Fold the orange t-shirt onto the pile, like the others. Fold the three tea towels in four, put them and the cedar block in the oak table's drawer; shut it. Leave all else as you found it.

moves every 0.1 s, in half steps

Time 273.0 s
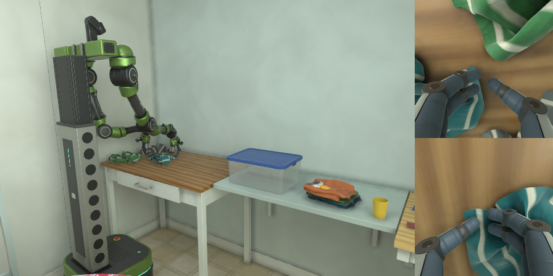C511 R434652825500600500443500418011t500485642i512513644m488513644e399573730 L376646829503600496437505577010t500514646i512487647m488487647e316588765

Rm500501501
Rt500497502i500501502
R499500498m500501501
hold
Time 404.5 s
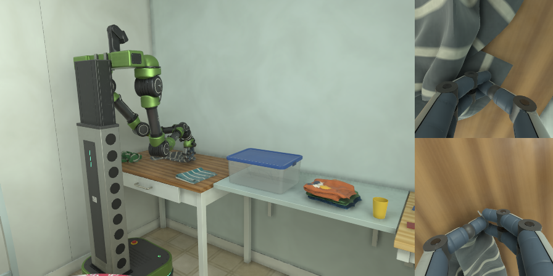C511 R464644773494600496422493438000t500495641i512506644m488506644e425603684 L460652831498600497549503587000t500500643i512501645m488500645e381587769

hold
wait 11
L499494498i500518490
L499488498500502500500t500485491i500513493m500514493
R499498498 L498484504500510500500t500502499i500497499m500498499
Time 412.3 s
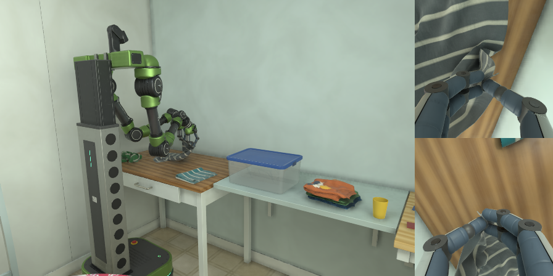C511 R473617772514599507418516444000t500495641i512506644m488506644e426603685 L450618831514599506553488584000t500507641i512492644m488492644e369595763

R529416499514504485500 L481406495513494483500
R532414502518502483500 L481408492518494483500
R534412506522500482500 L482406490521494480500
R537408511524500481500 L482404490524494481500i500514493
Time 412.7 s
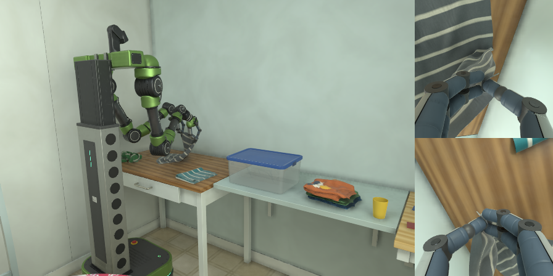C511 R479603772524596515419528448000t500495641i512506644m488506644e427602687 L447603831524596515548475584000t500507641i512492644m488492644e366596761

R540404513526500482500 L484402489524494481500
R543400517525500480500 L484402489524496481500
R541398518524500481500 L485402490524496481500
R537398520524500481500 L486402492523496479500
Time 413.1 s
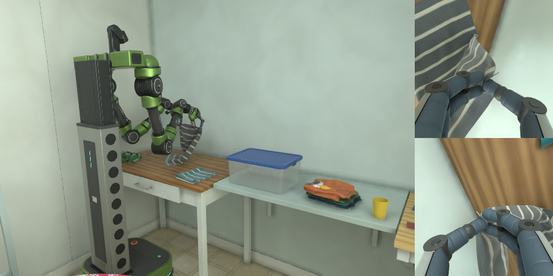C511 R486587776533590528423543453000t500495641i512506644m488506644e429601691 L445587829533590528542459581000t500507641i512492644m488492644e365597759

R534398517525500483500 L489402493523494479500t500483491
R528400516526500482500 L491402493523496479500
R524402513526498482500 L494402494525496483500
R521404511524498481500 L497404495525498483500
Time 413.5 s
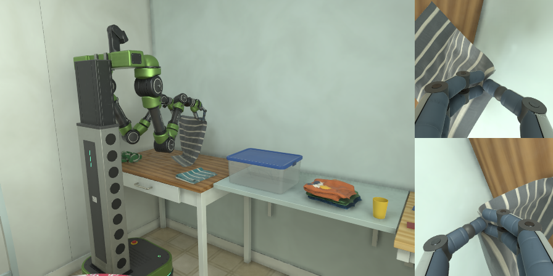C511 R491571779542581541428557460000t500495641i512506644m488507644e432599696 L444571829542581540535444576000t500507641i512492644m488492644e365597758

R518406510524498481500 L497404495526498485500
R517406509525498483500 L498406497526498485500
R514406508525496483500 L497406495526498485500
R511406507525496483500 L498406497526498485500
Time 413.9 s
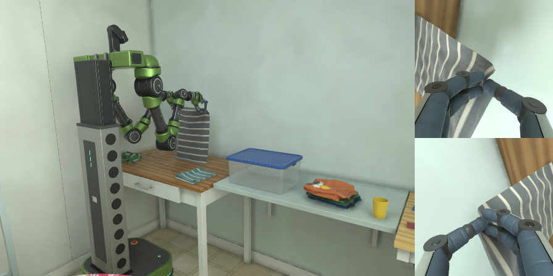C511 R495555781549571552435569467000t500495641i512506644m488507645e435597700 L444555829548570552528431567000t500507641i512492644m488492644e368596759

R509406507525496483500 L497406495526500485500
R508412505523498484500 L498412497524500486500
R504436502516498488500 L498438497517500490500
R502464499 L499464498
